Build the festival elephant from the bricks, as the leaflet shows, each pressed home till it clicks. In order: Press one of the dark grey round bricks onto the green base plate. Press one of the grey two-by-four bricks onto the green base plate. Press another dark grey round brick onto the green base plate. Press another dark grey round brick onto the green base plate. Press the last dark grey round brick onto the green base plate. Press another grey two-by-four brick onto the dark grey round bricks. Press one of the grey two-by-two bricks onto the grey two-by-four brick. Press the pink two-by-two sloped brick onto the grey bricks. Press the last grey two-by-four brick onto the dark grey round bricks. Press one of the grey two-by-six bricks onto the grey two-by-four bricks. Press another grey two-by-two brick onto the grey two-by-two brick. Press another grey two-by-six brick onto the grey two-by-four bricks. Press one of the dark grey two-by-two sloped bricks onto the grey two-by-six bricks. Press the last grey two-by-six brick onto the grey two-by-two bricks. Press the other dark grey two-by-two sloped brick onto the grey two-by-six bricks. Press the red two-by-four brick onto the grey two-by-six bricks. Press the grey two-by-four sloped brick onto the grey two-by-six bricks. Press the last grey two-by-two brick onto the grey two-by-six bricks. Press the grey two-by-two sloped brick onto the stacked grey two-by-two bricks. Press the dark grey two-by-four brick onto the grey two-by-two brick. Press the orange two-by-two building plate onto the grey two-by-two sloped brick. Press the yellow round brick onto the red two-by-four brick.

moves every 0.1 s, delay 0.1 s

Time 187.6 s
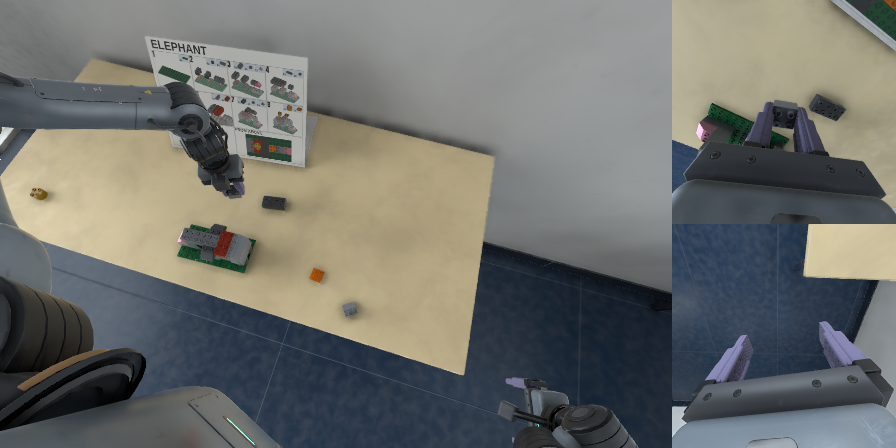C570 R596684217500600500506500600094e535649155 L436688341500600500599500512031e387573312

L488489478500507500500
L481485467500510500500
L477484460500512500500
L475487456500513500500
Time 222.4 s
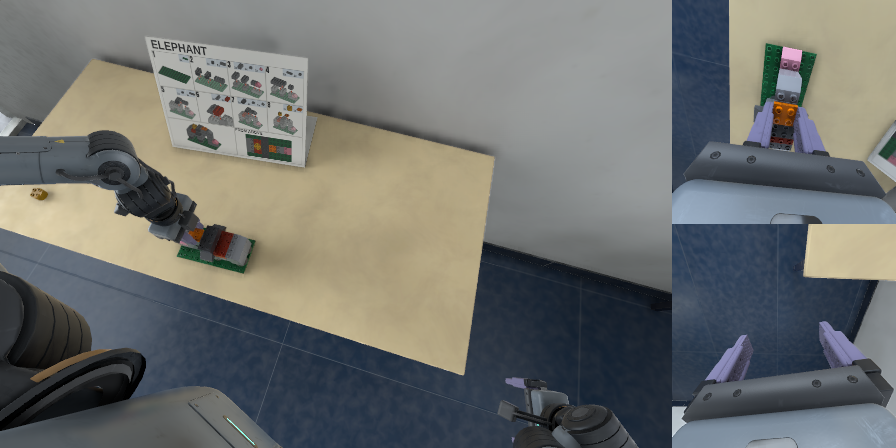C570 R596684217500600500506500600094e535649155 L418682309500600500523500597031e364567286

L500507500
L500506500
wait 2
L500503500
L500500500501499500510
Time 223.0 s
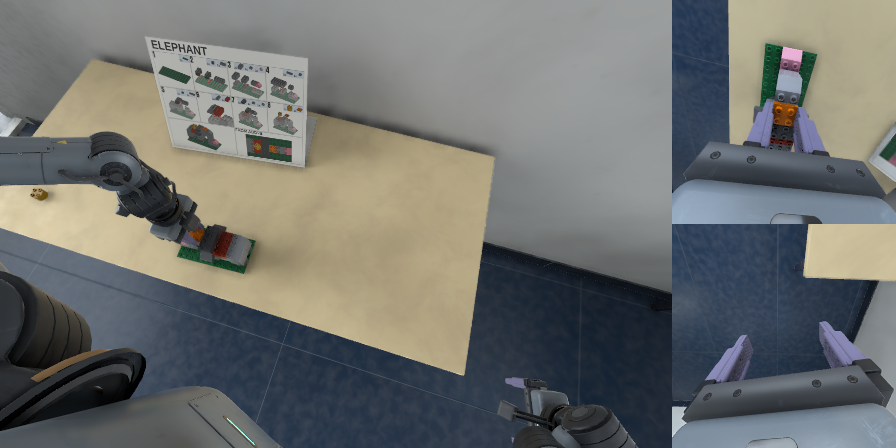C570 R596685217500600500506500600094e535650155 L418683309500600500523500597031e364567286

L500500500501500500508
L500500500500500500500
hold
hold
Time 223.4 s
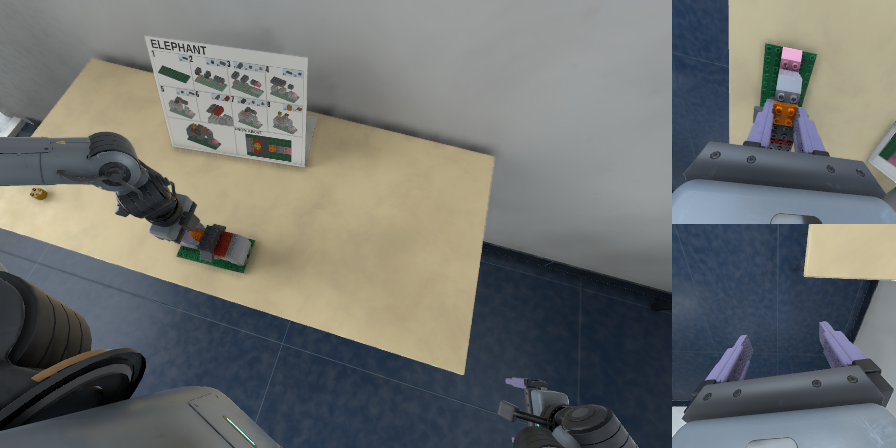C570 R596684217500600500506500600094e535649155 L418683309500600500523500597039e364567286

hold
L500498500
L499491501
L497484502
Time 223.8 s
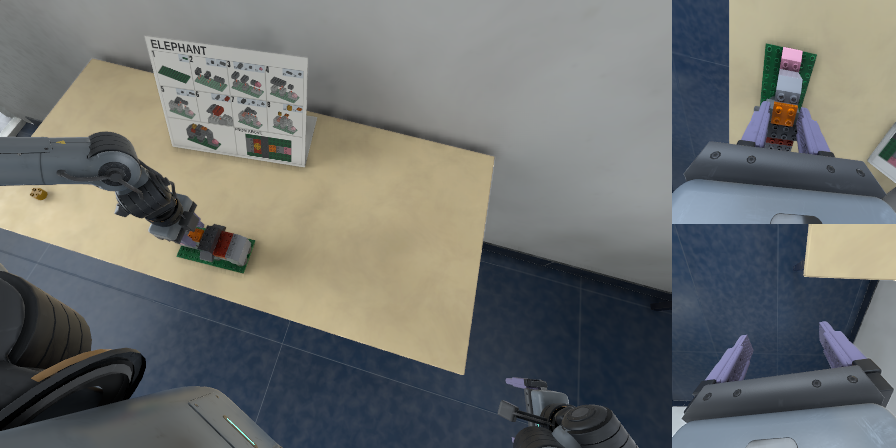C570 R596684217500600500506500600094e535649155 L418681309500600500523500597039e363567285

L488486506
L479492511
L470498516
L465502518e493499486
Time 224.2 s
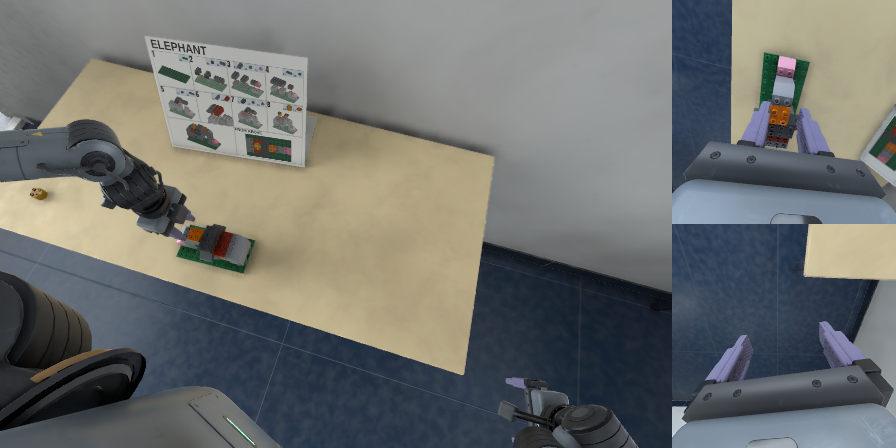C570 R596684217500600500506500600094e535649155 L409677313500600500523500597039e360564279

L470506516
L480508511
L490509506
L496508503
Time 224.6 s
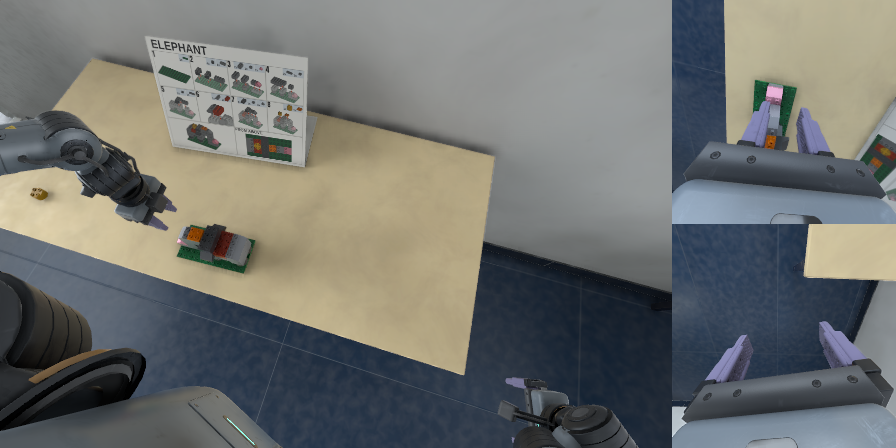C570 R596684217500600500506500600094e535649155 L399679318500600500523500597039e359564277

hold
L500501499
hold
hold
